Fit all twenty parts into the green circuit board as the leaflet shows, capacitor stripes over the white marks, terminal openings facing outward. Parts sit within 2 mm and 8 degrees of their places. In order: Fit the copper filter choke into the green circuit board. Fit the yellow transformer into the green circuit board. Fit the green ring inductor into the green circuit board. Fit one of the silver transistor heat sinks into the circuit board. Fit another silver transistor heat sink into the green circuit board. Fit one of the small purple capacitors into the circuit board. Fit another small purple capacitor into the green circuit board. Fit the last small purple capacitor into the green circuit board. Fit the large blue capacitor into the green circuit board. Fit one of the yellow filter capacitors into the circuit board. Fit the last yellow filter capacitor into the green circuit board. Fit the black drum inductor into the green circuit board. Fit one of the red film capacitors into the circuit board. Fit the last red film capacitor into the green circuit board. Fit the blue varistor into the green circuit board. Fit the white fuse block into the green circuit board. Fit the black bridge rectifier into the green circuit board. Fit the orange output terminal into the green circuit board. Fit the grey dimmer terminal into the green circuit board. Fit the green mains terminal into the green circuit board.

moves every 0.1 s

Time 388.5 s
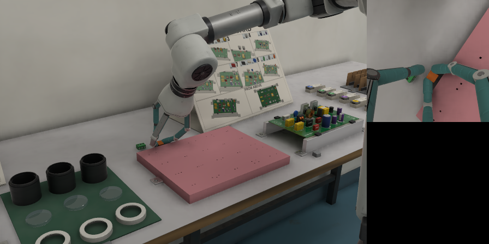C522 R483606479471585543549552430013t500488700i511506700m489506700e581514482

R499493500481500487500i483497494m517498494
R498494501480500487500
R499494501480500487500
R498494501480500487500
R499495500479500486500
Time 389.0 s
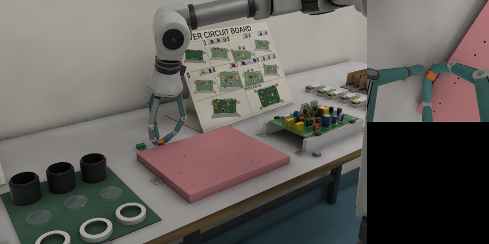C522 R483605479489598516556520419012t500488700i511505699m489505699e576513482

R499497500479500486500i482499494m518499494
R499498500480500487500
R499499499481499487500i482500495
R499499499483499489500i481500495m518500495
R499499498486500491500
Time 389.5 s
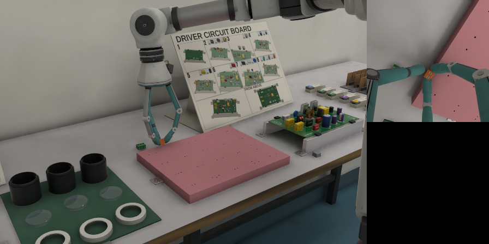C522 R484605477508599489557487419012t500488700i511505699m489505699e565516480

R500499499491500494500i481500494m518500494e483503496
R501498498i481500494
R500492501
R498486503m519500494
R498477504
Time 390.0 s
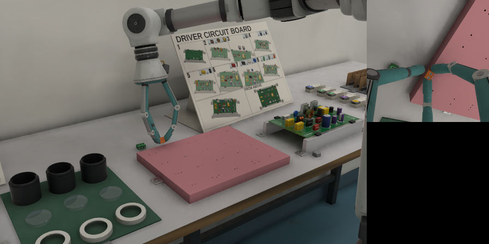C522 R484604477515597478555474421012t500488700i511506700m489506699e560515479

R501473504501502500500i481499494
R511477505501505499500m519499494
R523483509502508499500i480499493
R540489516504513499500
R553492522505518499500i480498493
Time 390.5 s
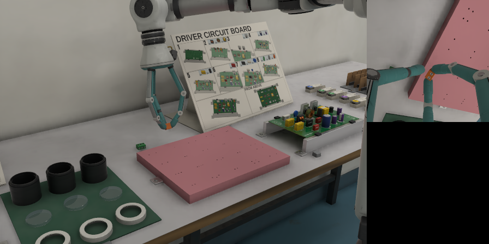C522 R490595481514597480548476416013t500488700i511507700m489507700e568512481

R563493526505522498500m520498494
R567492527505523498500i480497493
R568492527505524498500
R569492527505524499500m520497493
R569492527505524499500
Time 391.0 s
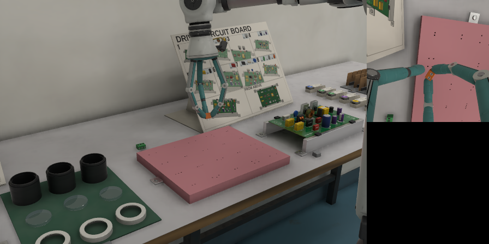C522 R518592494509598484516482403013t500488700i511507700m489507700e597508481

R569492527504524499500i479496492m521496493
R569492527504525499500
R569493527504525499500
R569492527504525500500i479496492
R569492526504524500500m521496492
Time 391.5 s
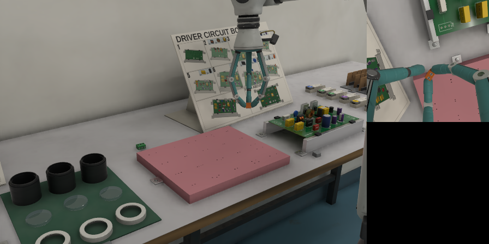C522 R548589507504599487479488403013t500488700i511507700m489507700e623505473

R569492526504524500500m522496492e544495476
R569493526503524500500i479495492m522495492e540497476
R569493526503524500500e535498476
R569492526503525501500e531497477
R569493526503525501500e526499480
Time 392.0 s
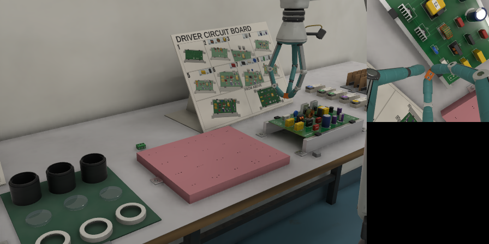C522 R577587520499600491445492417012t500488700i511506700m489506700e641503462

R568493525502524501500
R563495524502523501500m522496492
R556500521502520501500
R545513517502516501500i478496492m523495492
R534525512501512500500
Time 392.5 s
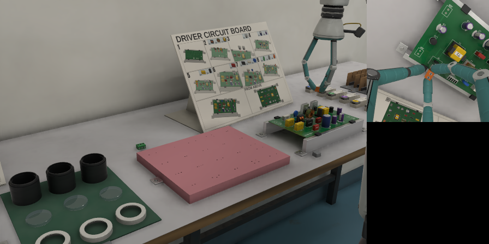C522 R603587530495600495422492438012t500488700i511506700m489506700e649502455

R521530507501508500500
R509526503
R502516499
R500507498
Ri477496492
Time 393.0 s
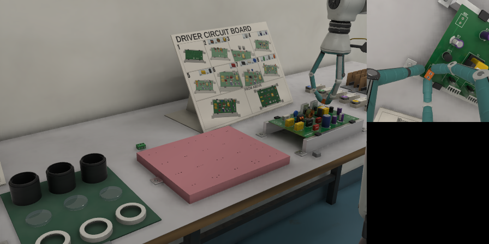C522 R608597533494600496417493444012t500488700i511506700m489506700e649503455

hold
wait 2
Rm524497491
R498498499i477496491
hold
Ri476496491
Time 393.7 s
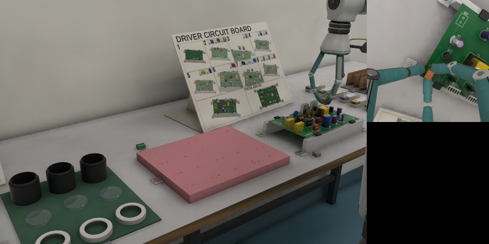C522 R608597533494600496417493444012t500488700i511506699m489506699e648503455

hold
hold
R499495497501500497500e497503503
R497491497504499493500
R494493495508499486500
R492498494512499479500
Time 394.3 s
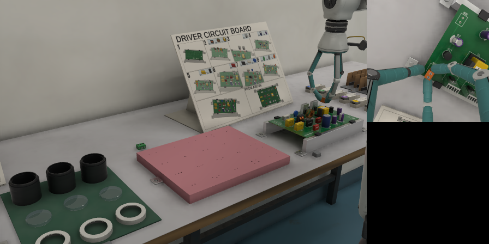C522 R608596532502600500418501443012t500488700i511506699m489506699e649502455

R491502494513499478500
R491503496512499480500i475497491
R495501497508500487500m525497491
hold
hold
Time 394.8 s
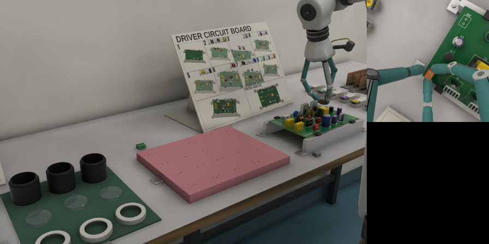C522 R607596532526595515422530445012t500488700i511506699m489506700e646500458

hold
Ri475496491
hold
R500500498
R500503498499499500500
R500504498
Ri474496491
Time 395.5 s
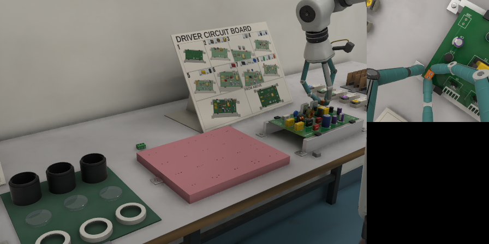C522 R607597532527595514422530445012t500488700i511506699m489506700e645500458

R500500499
hold
hold
R500500498500500501500
R501502497m526497490
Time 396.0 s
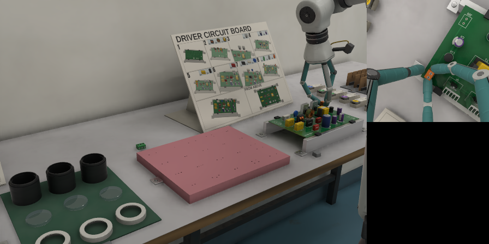C522 R607598532526595514422529444012t500488700i511506700m489506700e645500458

hold
hold
Ri473496490
hold
hold
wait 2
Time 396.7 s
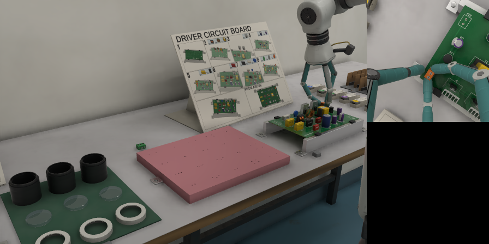C522 R607599532526596514422529444012t500488700i511506700m489506699e645500458

R500500499
R500501499t500498500i475498490m524499491
Rt500497500i476498490m522500492
R500500499t500498500m523499492
Rt500497500i479500491m520501492
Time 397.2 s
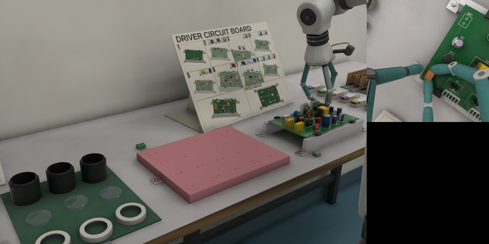C522 R607600532526596514422529444014t500485700i511506699m489507699e645500458

Ri480500491m519501492
Ri481500492
R500498499i481500493m518501493
Ri482500494m517501494
Ri483500494
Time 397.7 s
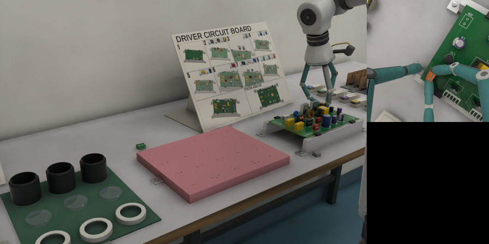C522 R607600532526596514422529444017t500483700i511508698m488509698e645500458

Ri484500495m516500495
Ri485499495
Ri485499496m515500496
Ri486499496m514500496
Ri487499496m513500496
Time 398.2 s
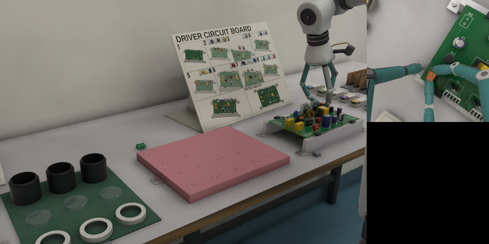C522 R607600532526596514422529444018t500483700i511509698m489509698e645500458

Ri487499497m513500497
Rt500497499i490500497m510501497
R501498499i491501498m509501498
Rt500498500i492501498m508501498
R501498499m507501498
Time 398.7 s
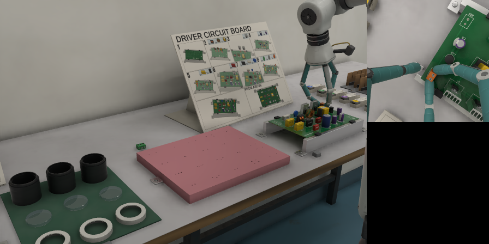C522 R607600532526596514422529444021t500480699i512510699m488510698e645500458

Ri493500498m506501498
Ri494500498m505501499
Ri496500499m504500499
Rm503500499
Ri497500499m502500499
